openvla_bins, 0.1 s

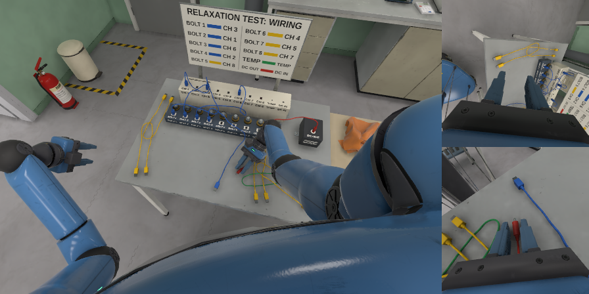R 89 98 953, -55 79 29, -70 -62 36, 23. L -435 22 704, 15 0 99, 27 -96 -4, 40. Base. Head -21 60. Camera 1747, 0 -50 -87

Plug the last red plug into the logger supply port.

128 128 128 128 128 128 3 128 128 128 128 128 128 108 128 128 128 128 128
